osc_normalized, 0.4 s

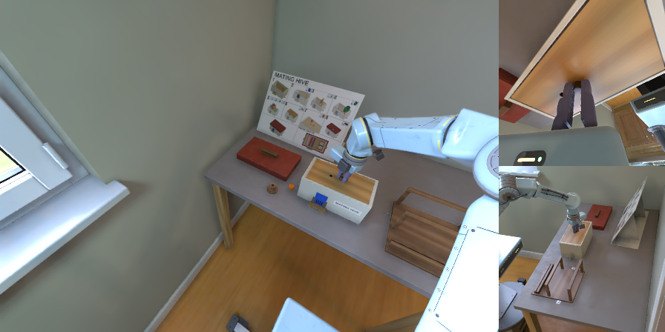R 564 206 110, 0 0 -100, -50 -87 0, 11. Base. Camera 8 228 640, 59 38 -72, 54 -84 0

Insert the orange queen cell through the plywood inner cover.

[-0.001, 0.000, -0.005, 0.000, 0.000, 0.000, 0.32, 0.000, 0.000, 0.000]
